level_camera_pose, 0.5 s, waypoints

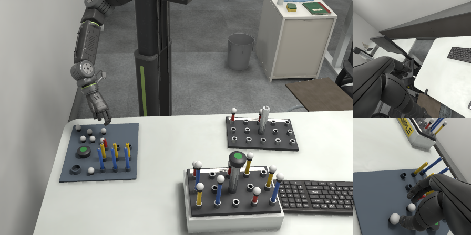R -277 877 1030, 0 100 2, 59 2 -80, 33, tips 13 16 104, 20 62 105, 6 63 105, -8 34 56, -18 33 50. L 464 343 1149, 0 100 0, -89 0 46, 81, tips 13 10 103, 18 -89 104, 3 -90 105, -11 -90 102, -24 -88 86. Base. Camera 957, 0 64 76, 100 -1 0
R431719507500600502559502420033t500500500i500500500m500500500r500500500l500500500 L616586537500600500411500546081t500500500i500500500m500500500r500500500l500500500 B500500500

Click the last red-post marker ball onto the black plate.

R402728513500600500531500405033i500499500l501500499
